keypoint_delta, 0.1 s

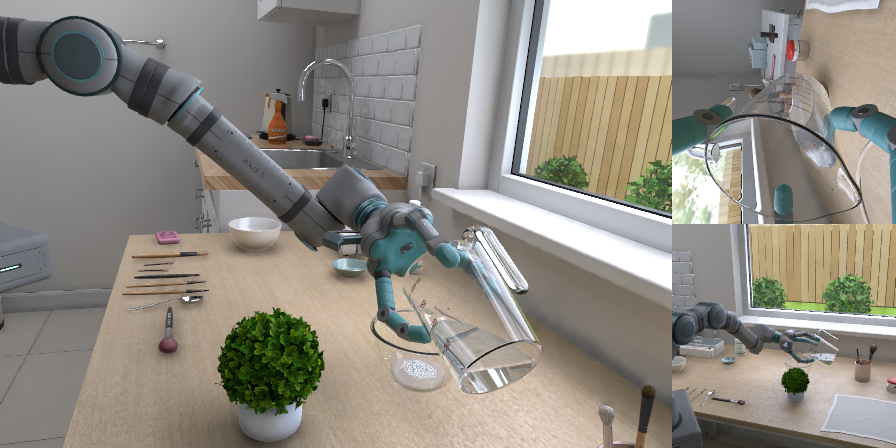R 160 239 599, 46 26 -85, 30 86 42, 109, tips 0 -67 179, 53 30 178, -57 33 179. Camera 1161, 1 25 97, 100 -5 0

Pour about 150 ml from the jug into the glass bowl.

R499505503503498509498476486t500514499i472489493m528487494
